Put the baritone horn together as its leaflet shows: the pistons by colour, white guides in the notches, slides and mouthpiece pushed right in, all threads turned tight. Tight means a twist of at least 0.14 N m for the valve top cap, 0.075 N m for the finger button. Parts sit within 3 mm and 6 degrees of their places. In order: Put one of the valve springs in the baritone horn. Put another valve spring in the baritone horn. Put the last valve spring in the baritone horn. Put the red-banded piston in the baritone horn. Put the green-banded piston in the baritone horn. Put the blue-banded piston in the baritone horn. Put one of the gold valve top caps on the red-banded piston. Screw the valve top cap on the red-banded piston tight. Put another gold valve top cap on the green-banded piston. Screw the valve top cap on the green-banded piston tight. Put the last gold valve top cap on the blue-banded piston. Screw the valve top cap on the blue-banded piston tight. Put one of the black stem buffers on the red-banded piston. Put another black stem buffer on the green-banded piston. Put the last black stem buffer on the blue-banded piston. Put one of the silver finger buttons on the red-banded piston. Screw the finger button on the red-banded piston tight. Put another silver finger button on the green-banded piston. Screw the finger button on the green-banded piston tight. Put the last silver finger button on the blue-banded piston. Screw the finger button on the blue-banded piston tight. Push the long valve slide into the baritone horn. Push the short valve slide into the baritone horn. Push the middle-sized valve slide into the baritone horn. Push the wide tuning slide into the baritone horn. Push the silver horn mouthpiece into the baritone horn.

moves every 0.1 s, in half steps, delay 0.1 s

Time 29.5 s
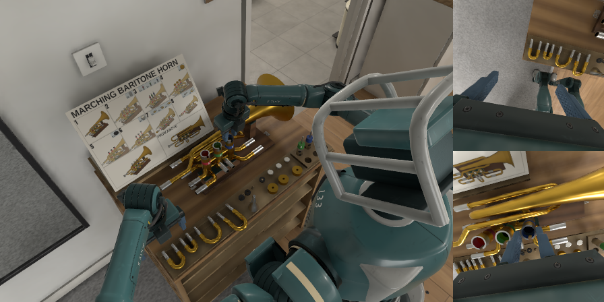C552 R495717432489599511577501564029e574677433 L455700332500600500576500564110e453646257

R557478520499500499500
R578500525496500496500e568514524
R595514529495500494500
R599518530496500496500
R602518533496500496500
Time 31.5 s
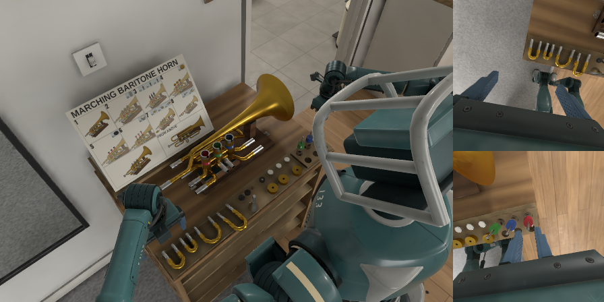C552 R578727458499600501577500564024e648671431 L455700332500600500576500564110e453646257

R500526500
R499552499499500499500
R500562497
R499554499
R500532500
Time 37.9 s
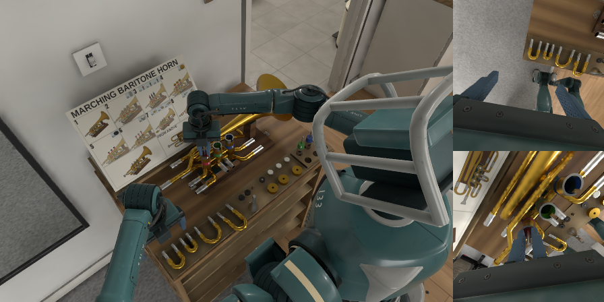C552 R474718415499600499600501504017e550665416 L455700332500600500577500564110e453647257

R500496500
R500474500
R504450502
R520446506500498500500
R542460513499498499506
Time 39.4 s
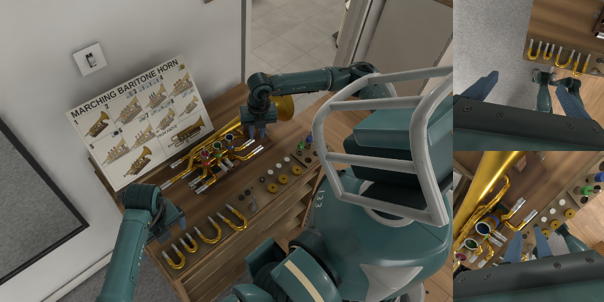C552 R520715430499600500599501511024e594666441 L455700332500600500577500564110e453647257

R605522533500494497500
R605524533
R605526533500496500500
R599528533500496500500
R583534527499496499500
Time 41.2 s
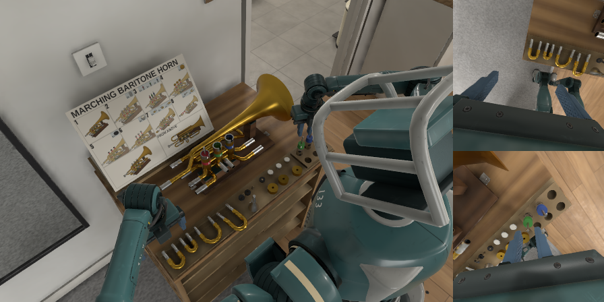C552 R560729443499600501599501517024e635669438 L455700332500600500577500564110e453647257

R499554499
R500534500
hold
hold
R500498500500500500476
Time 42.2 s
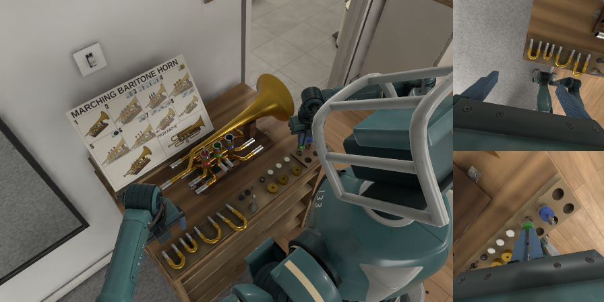C552 R560740442499600501599501517005e634673438 L455700332500600500577500564110e453647257

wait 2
R492474497500498500500
R482448492500494500500
R458436482500484500500
R436440469499476501500
R419442463500470500500
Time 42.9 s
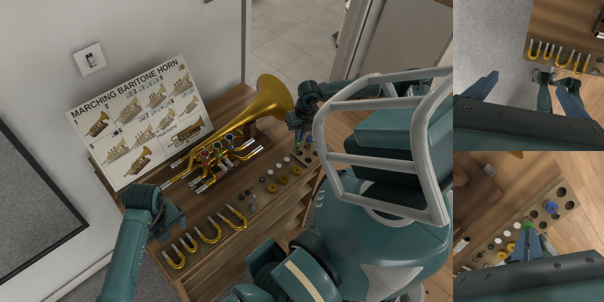C552 R554730440499600501597501525005e631671439 L455700332500600500577500564110e453647257

R412444461499466499500
R408444460500464500500
R407446458500464500500
R408446457500466500500
R408444457500466500500e397472492
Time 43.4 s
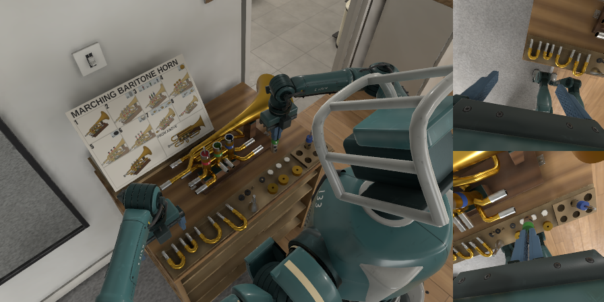C552 R531715429500600500585500553005e607668443 L455700332500600500577500564110e453647257

R408444457499466501500e399466485
R407444458499464501500
R407446461501464501500
R404448467501466501500
R399460488501470501500
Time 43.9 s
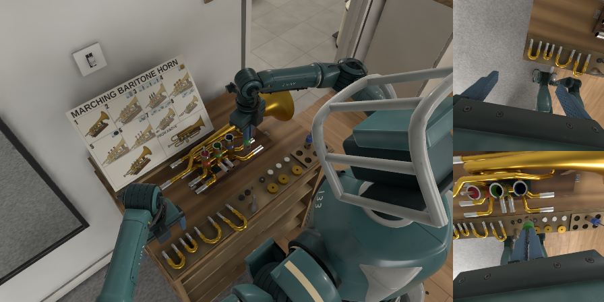C552 R507701418500600499564501577005e581660438 L455700332500600500577500564110e453648257

R398472510499474501500
R414492531500484500500
R438504542501492501500
R466506531
hold
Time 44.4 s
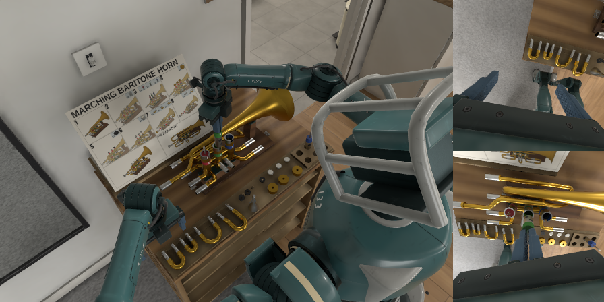C552 R485697423500600498550501586005e560655426 L454700332500600500577500564110e453648257

hold
hold
hold
R500502503
hold
R500500503
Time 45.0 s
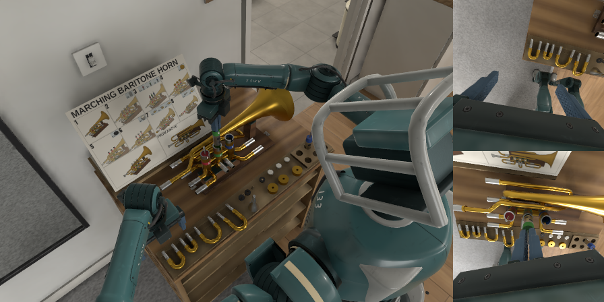C552 R485697424499600499551501586005e559655425 L455700332500600500577500564110e453648257

hold
hold
hold
R500508497
R499518496500498500500
R500522497
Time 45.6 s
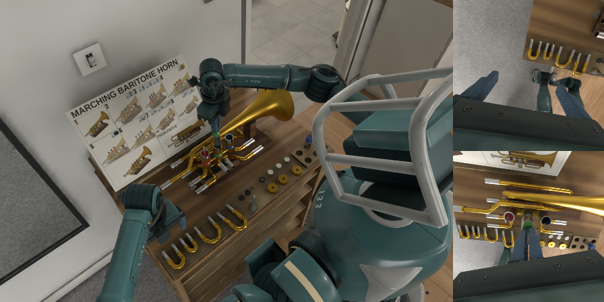C552 R485698424499600499551501586005e559655425 L455700332500600500577500564110e453648257

R501520499
R500514500
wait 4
R500498500
hold
R500498500
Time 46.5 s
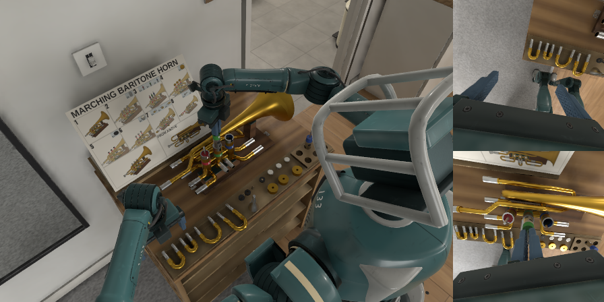C552 R485702423499600499550501587005e559657425 L455700332500600500577500564110e453648257

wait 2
R500522500
R500546500
R500560500
R500558500
R500548500
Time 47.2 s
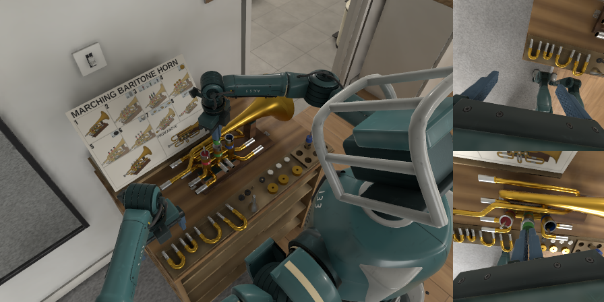C552 R485708423500600499550501587005e559661426 L455700332500600500577500564110e453648257

R500538500
R500520500
hold
hold
R500500500499500501513
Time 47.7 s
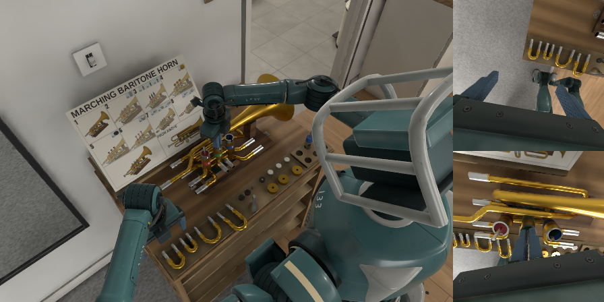C552 R485717423499600499550501587005e560665426 L455700332500600500577500564110e453648257

hold
hold
hold
R500496500
R500474500
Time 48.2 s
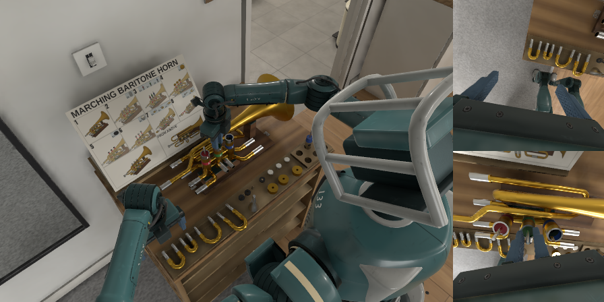C552 R485717423499600498550502587018e560665426 L455700332500600500577500564110e453648257

R503450500
R518446505501502499500
R539460513501504499506
R564486522500508500500
R584508526500510500500
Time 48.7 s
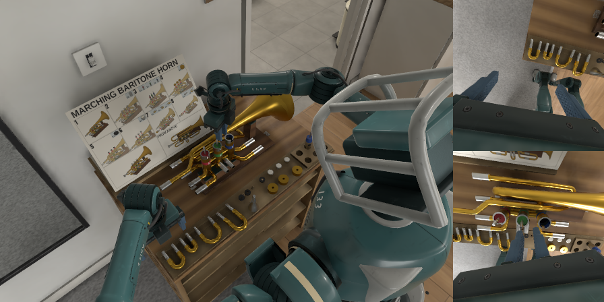C552 R488708425499600499551501586019e563660429 L454700332500600500577500564110e453648257

R597524530499512499500
R599528530499512499500
R601528532499512499500
R601528532499512499500
R604528532499512499500
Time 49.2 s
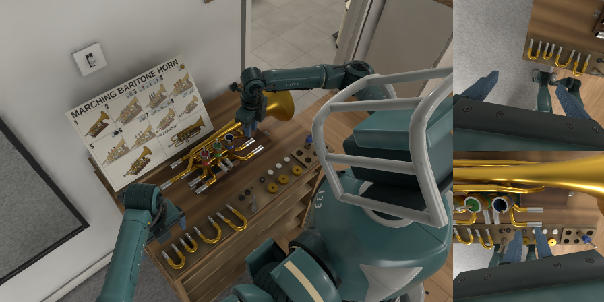C552 R515713433499600499560501580024e587664440 L455700332500600500577500564110e453648257

R601528532500512500500
R601528532500512500500
R601526532500512497500
R601526532500512497500
R599526530500512500500
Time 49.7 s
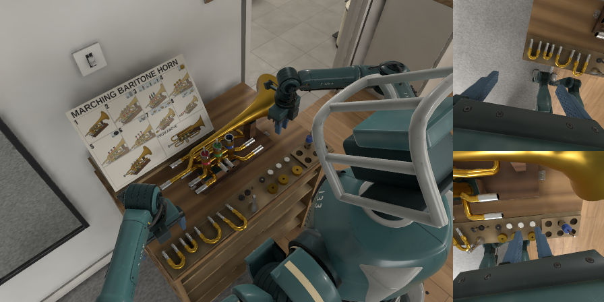C552 R541720441499600500569501573024e614667443 L455700332500600500577500564110e453648257

R602528531500514500500
R597526530500512500500
R583522527499510499500
R566518521499508499500
R538510511
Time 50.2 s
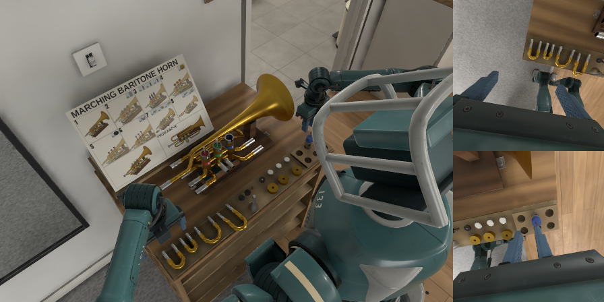C552 R564726448499600500575501566024e638667437 L455700332500600500577500564110e453648257

R514504503
hold
hold
R501526501
R501550501
R501562501
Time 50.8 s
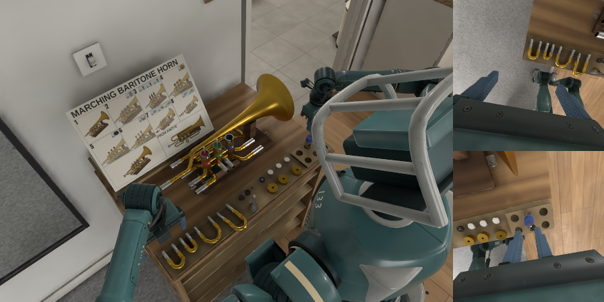C552 R569729450499600500577500564024e642667435 L455700332500600500577500564110e453648257

R499552501
R500532500
hold
hold
R500500500500500500476
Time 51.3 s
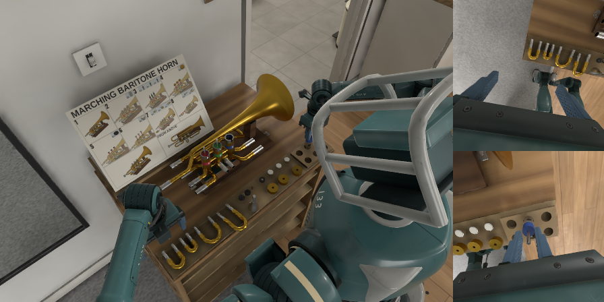C552 R569739450500600500577500564024e641671435 L455700332500600500577500564110e453648257

hold
hold
hold
hold
hold
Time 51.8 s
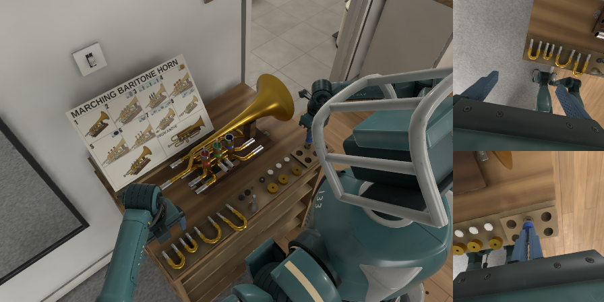C552 R569739450500600500577500564005e641671435 L455700332500600500577500564110e453648257

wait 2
R493474498
R483450497500502500500
R459440491501504499500
R437444485500506500500e447486522
R419448480500506500500e428490526
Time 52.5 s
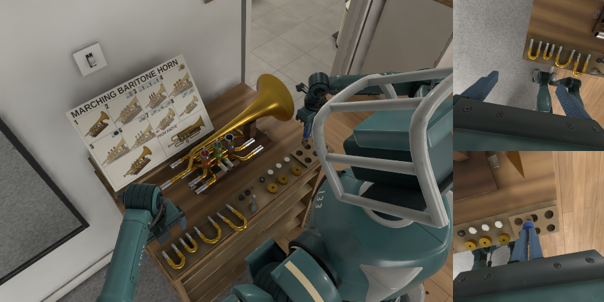C552 R563730449500600500578500563005e638669437 L455700332500600500577500564110e453648257

R413450480500506500500
R409452478500506500500
R407452480500508500500
R406450478501508501500
R406450478501508501500
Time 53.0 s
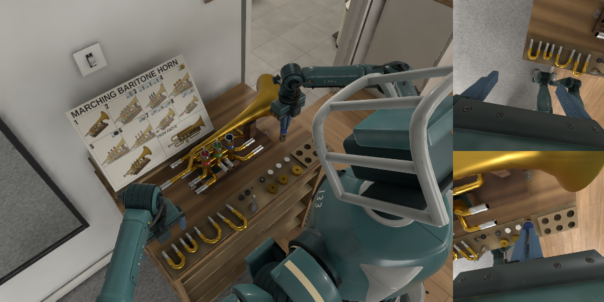C552 R540717443500600500582500558005e617667442 L455700332500600500577500564110e453647257

R405450477501508501500
R405450477500506500500
R405450477500506500500
R405450477501508501500
R406450478501508501500
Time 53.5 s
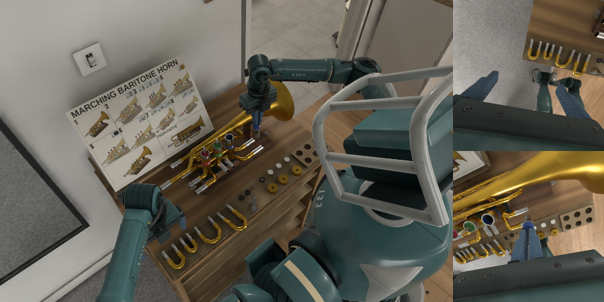C552 R515704437500600499585500552005e591662441 L455700332500600500577500564110e453647257

R407456480501508501500
R420474482
R437490485501504501500
R465500492
hold
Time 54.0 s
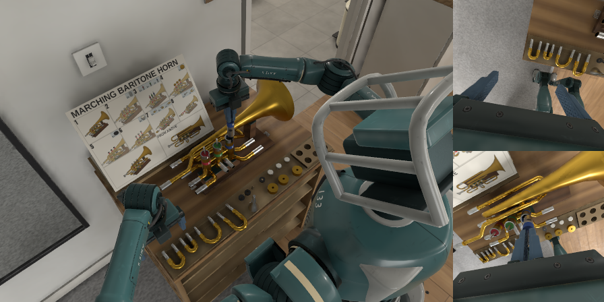C552 R495697432500600499588501548005e570656433 L454700332500600500577500564110e453647257

hold
hold
hold
R500508500497500500500
R500516497496498498500
R499520499
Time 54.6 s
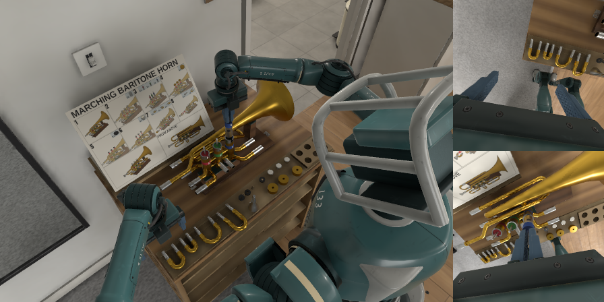C552 R494698432499600499588501548005e568656432 L455700332500600500577500564110e453647257

R499520499
R500512500
hold
R500500500
hold
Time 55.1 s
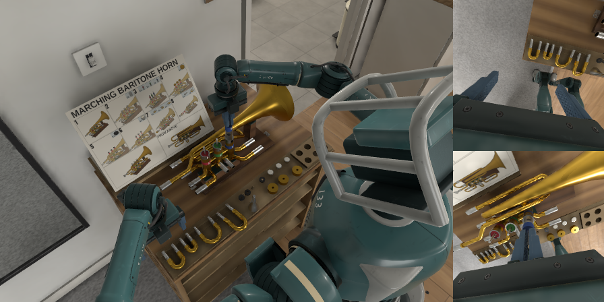C552 R494702432500600498588501548005e568658432 L455700332500600500577500564110e453647257

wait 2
R500522500
R500544500
R500560500
R500558500
R500550500
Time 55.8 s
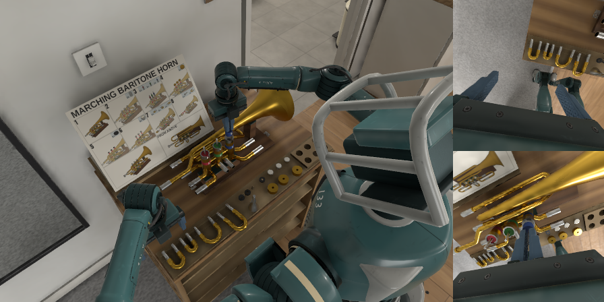C552 R494709432500600498588501548005e569662432 L455700332500600500577500564110e453647257

R500536500
R500520500
hold
hold
hold
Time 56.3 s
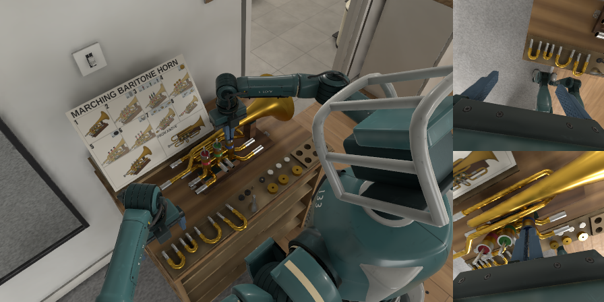C552 R494717432500600498588501548005e569666432 L455700332500600500577500564110e453647257

R500500500499500501513
hold
hold
hold
R500484500
R501458501
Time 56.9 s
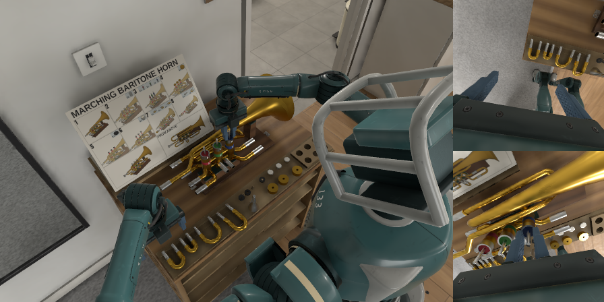C552 R494717432499600497588502548018e569666432 L455700332500600500577500564110e453647257

R510452493501502499500
R526472481501510499500
R546506468500518500536
R561540457500524500500
R570564452501526499500
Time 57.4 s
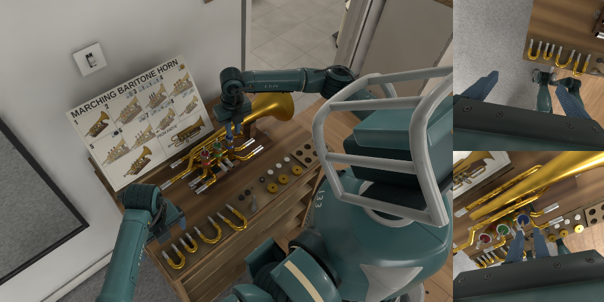C552 R499711428499600498591501542023e574664435 L454700332500600500577500564110e453647257

R573574449501528499500
R573574449500528500500
R573572449500528500500
R573572449500528500500
R571576450501528499500
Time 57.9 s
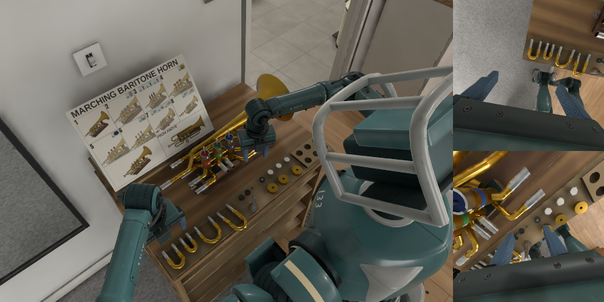C552 R518728416499600500598501519054e589674439 L455700332500600500577500564110e453647257

R561574457501524499500
R547568465500518500500
R529548478500510500500
R513524491
R503506497
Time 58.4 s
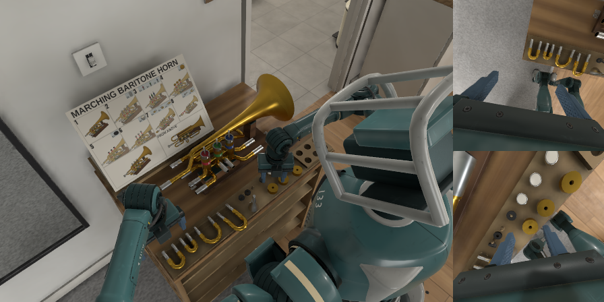C552 R531746406499600501600501500054e598684438 L455700332500600500577500564110e453647257

hold
hold
R500520497
R499542493499502501500
R499552493
R500546497
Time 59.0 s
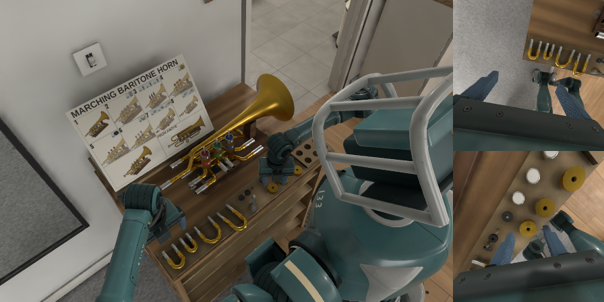C552 R532751405499600501600501499054e598686438 L455700332500600500577500564110e453647257

R500528500
hold
R500500500
R500500500500498500478
hold
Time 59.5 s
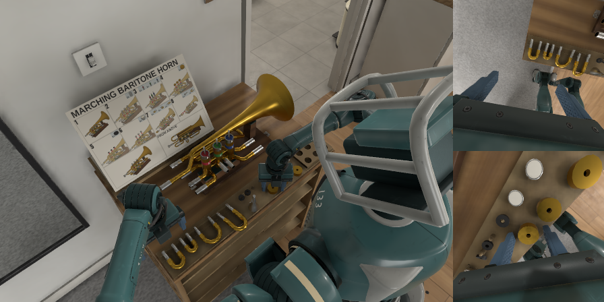C552 R532757404499600500600501499054e598689436 L455700332500600500577500564110e453647257

R500500500
hold
hold
hold
R500500500500500500494
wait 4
R499466501
R496432501500498500500
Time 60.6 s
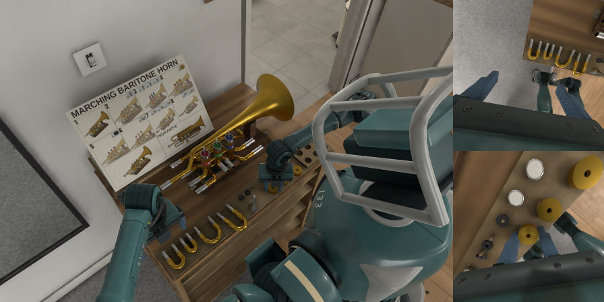C552 R532757404499600500600501500037e598689436 L455700332500600500577500564110e453647257

R484406504500494500500
R472400505499486499500
R452402510499476499500
R437412512500470500500
R427428513500464500500
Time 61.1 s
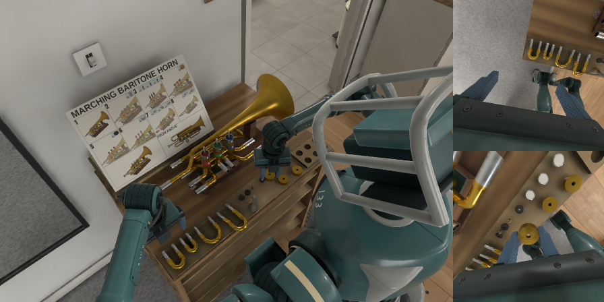C552 R526735405499600500600501510037e593679439 L455700332500600500577500564110e453647257

R420442514500462500500
R419454515500460500500
R419456515500460500500
R423456514500460500500
R420456514500460503500
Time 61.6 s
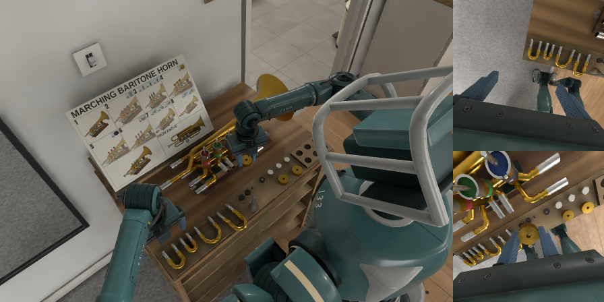C552 R506720409500600499590500543037e576670435 L455700332500600500577500564110e453647257

R420456514500460503500
R419456515501460501500
R422458516501462501500
R423464514501462501500
R433478513501466501500
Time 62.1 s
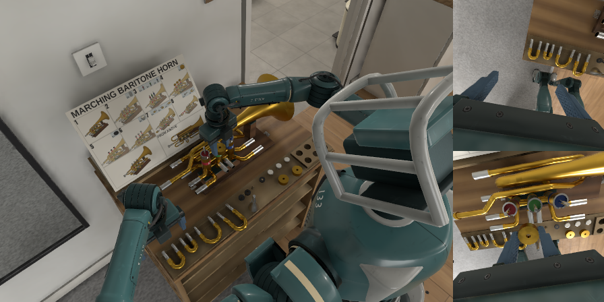C552 R487709412500600498572501569037e559661425 L455700332500600500577500564110e453647257

R447494511500474500500
R470502509501486501500
R490502504501494501500
R499500501
hold
